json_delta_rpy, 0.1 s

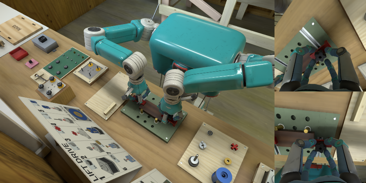R 419 -67 66, -1 -1 -100, -64 -77 1, 32, tips 0 -23 123, 23 0 123, 0 22 123, -23 0 123. L 420 97 67, 0 0 -100, -7 100 0, 38, tips 0 25 123, 26 0 123, 0 -27 123, -26 0 123. Base. Camera 768 258 735, -44 -42 -79, -61 79 -7

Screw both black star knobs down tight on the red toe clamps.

{"right": {"grip": 0.18, "thumb": {"thumb_x": 0.0, "thumb_y": 1.0, "thumb_z": 0.0}, "index": {"index_x": -1.4, "index_y": 0.0, "index_z": 0.0}, "middle": {"middle_x": 0.0, "middle_y": -1.3, "middle_z": 0.0}, "ring": {"ring_x": 1.4, "ring_y": 0.0, "ring_z": 0.0}}, "left": {"position": {"x": -0.3, "y": 0.3, "z": 0.1}, "rotation": {"roll": 0.0, "pitch": 0.0, "yaw": -5.3}, "grip": 0.24, "thumb": {"thumb_x": 0.0, "thumb_y": -1.5, "thumb_z": 0.0}, "index": {"index_x": -1.2, "index_y": 0.0, "index_z": 0.0}, "middle": {"middle_x": 0.0, "middle_y": 1.2, "middle_z": 0.0}, "ring": {"ring_x": 1.2, "ring_y": 0.0, "ring_z": 0.0}}}
